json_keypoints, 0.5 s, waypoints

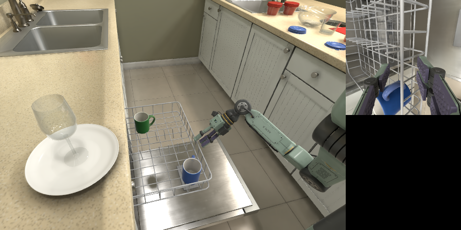R 606 149 601, 0 71 -70, 0 -70 -71, 45. Camera 67 442 1288, 72 -20 -67, -24 -97 3
{"arm": {"points": [606.4, 63.1, 685.5, 606.2, 171.3, 624.4, 606.2, 125.8, 578.1]}}

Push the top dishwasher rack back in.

{"arm": {"points": [606.1, 113.2, 685.2, 606.0, 221.5, 624.1, 606.1, 175.9, 577.8]}}
